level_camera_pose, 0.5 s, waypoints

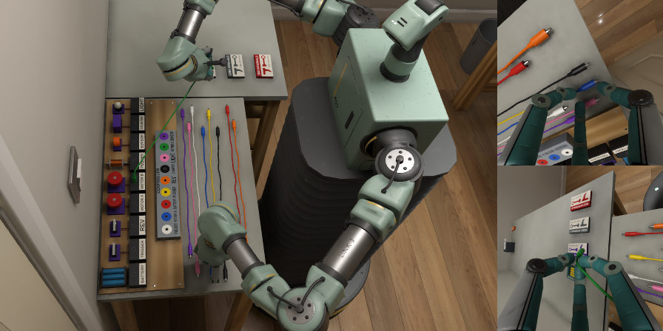R 14 1129 1029, 34 69 63, -33 72 -61, 5, tips 0 -18 147, 6 3 145, -6 3 145. L 62 1257 465, 1 100 -4, 9 -4 -100, 30, tips 0 38 147, 13 -8 147, -14 -8 147. Base. Camera 1297, 10 85 52, 99 -12 0
R503782507534569563467572439005t500500500i500500500m500500500 L515814366501600496509496400030t500500500i500500500m500500500 B500500500

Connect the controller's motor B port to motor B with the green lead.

R504782508535569563467572439002i498500499m502499499 Lt500501500m499499500
